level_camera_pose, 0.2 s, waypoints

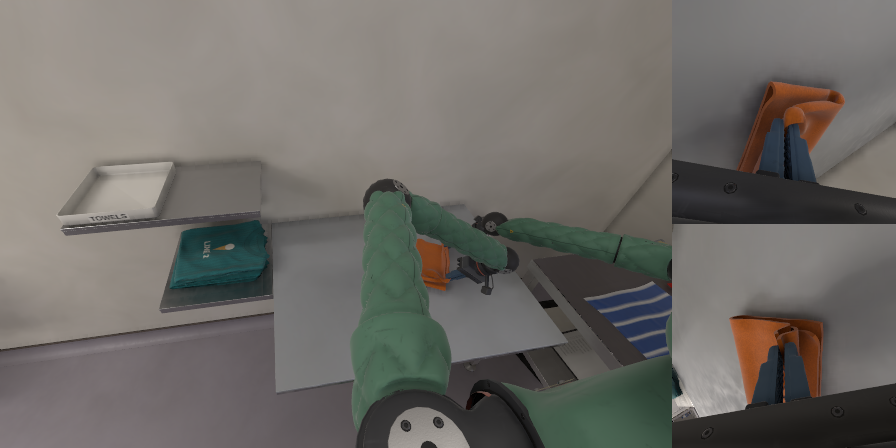R 476 913 883, -55 80 25, 80 59 -11, 4. L 439 909 716, -54 79 29, -81 -58 10, 3. Base. Camera 966, 1 67 74, 100 -2 0
R619728471445580525580559489004 L610727429446579529419442510003 B500500500

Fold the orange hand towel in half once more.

R619728470445580525580559489019 L610727429446579529420441510018
